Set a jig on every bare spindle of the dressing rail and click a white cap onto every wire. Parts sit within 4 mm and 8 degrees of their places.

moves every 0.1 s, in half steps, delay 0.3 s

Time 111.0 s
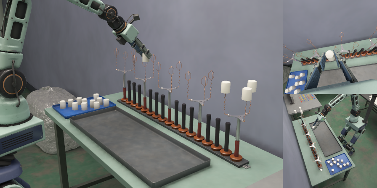C519 R505580642556571542560500420032e397498566

R594484445500516500500
R594486445500518498500
R594488445500518498500
R596490449500516498500
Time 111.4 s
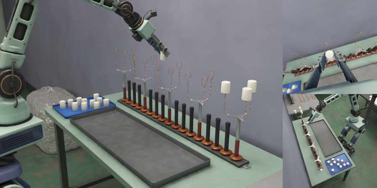C519 R525575629561571535550500413032e405501567

R598490447500514498500
R596494445500514498500e561542512
R594498445500514498500
R589508452500512498500
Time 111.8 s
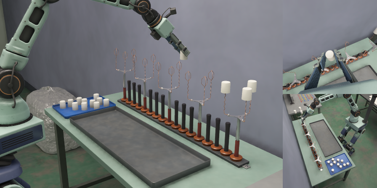C519 R546572617565571527539500408032e417507570

R581516455500510498500
R551524472500506498500
R522524489
R504512499500502498500
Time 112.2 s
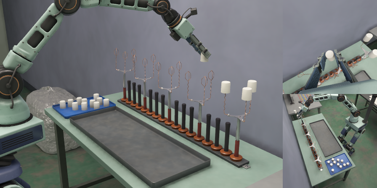C519 R566573605567571521530500405032e432518572

hold
hold
R500500500
hold
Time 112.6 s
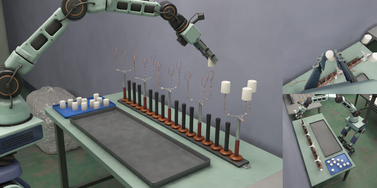C519 R571577603568571520528500404032e437523571

hold
R500514502
R502528502
R502538502
R500542500
R498544498
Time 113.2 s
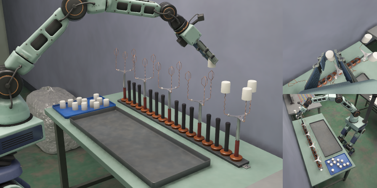C519 R571579603568571519528500404032e437523571

R500542498
R500534500
R498528500
R498524500
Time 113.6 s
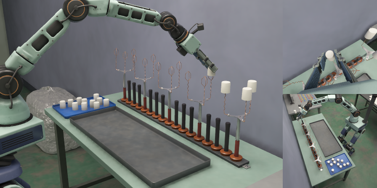C519 R571588603568571519528500404032e438524572

R498532500
hold
hold
R495514495
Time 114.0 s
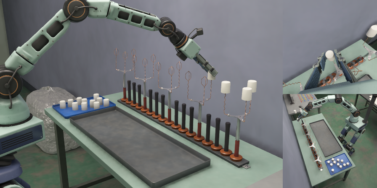C519 R571591603570569520528500404032e439525572

R497500495
R498492498
R500486498
R500486500
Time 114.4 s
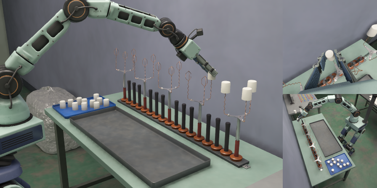C519 R571592603569570520528500404033e439525572

hold
hold
hold
hold
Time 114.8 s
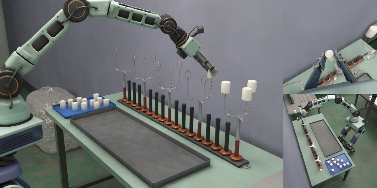C519 R571590603568571520528500404032e439525572

R500506500
R500512500500498500513
R500512500
R500504498
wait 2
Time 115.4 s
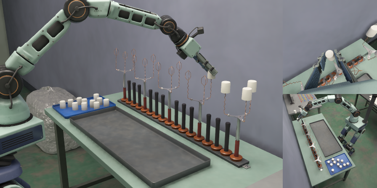C519 R571591603568571520528500404034e439525571

hold
R488486496
R474468496
R449448502500498500500
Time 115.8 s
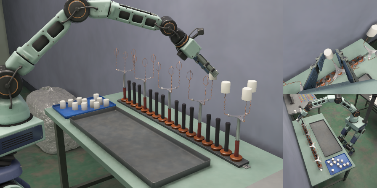C519 R571592603568571520529500404046e439525571

R429446512500494502500
R414458530500490502500
R407478547500486500500
R407492559500484500500
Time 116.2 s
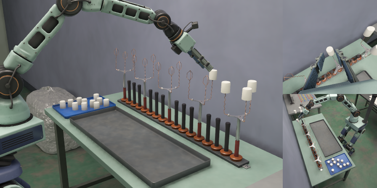C519 R563584603568571521530500404046e433519570

R408500564500484502500
R412506564498486502500
R414508567498486502500
R414510567500484502500
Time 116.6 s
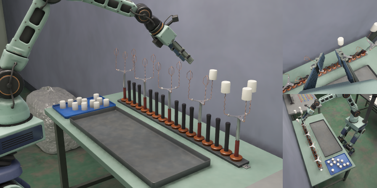C519 R543579613565570528539500408046e419507568

R413514569500482502500
R415516569500482500500
R417518571500482500500
R419520570500482502500
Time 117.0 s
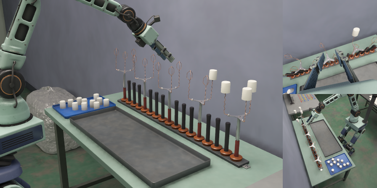C519 R524581628561571535550500413046e408502568

R421524570500482502500
R423526572500482500500
R422526576502482500500
R425530575502482502500
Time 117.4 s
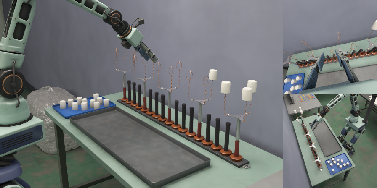C519 R506585644556571543561500421046e401500568

R429532575500482502500
R428534577500482500500
R428534577500482500500
R431536576500482500500
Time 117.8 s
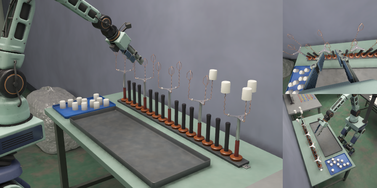C519 R489592661550571550571500430046e399500572

R435538576500484500500
R432542578500484500500
R434540578502484500500
R436542579502484500500
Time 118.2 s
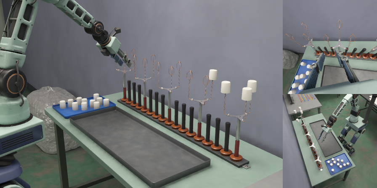C519 R474599678543571556580500440046e398503579

R438544579500484500500
R438546577500484500500
R441546575502486500500
R443546576502488500500
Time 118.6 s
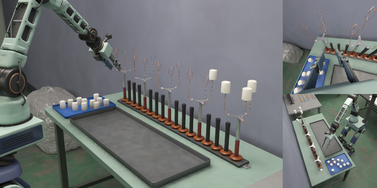C519 R460609696536571561586500450046e398508590

R438550579500488500500
R441552575500488500500
R443556572502488500500
R446560570502488500500
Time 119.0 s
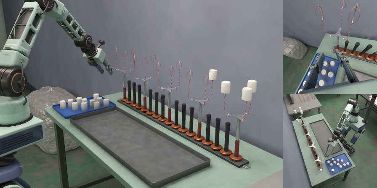C519 R447619713529571564591500459046e397517602

R448564566500488500500
R454570557500490500500
R464574545502492500500
R480560525
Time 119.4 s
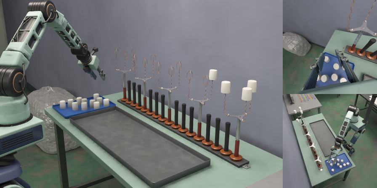C519 R434632730523571566594500467046e395529615

R495538507
R502516500
R502506498500498500500
hold
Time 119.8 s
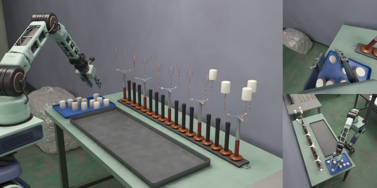C519 R428646738520571568596500472046e394542624

hold
hold
R500512500
R502526498
